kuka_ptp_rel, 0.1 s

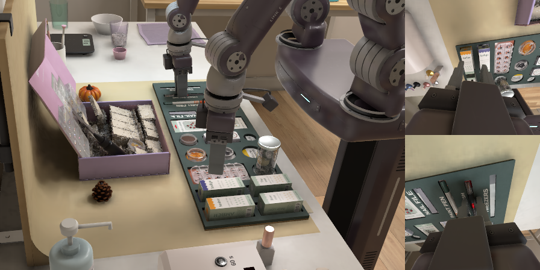R joints 9 21 42 96 -3 26 -7, 376 -244 27, -10 0 -99, 0 -100 0, 20. L joints 10 23 14 108 -1 36 -28, 421 255 128, -2 1 -100, -33 -94 0, 40. Torso joints 629. Base. Camera 694 1006 674, -26 -81 -52, -96 25 9

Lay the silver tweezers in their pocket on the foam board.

R: PTP_REL {A1 -0.64, A2 -1.06, A3 -0.92, A4 0.21, A5 0.63, A6 1.62, A7 0.04}
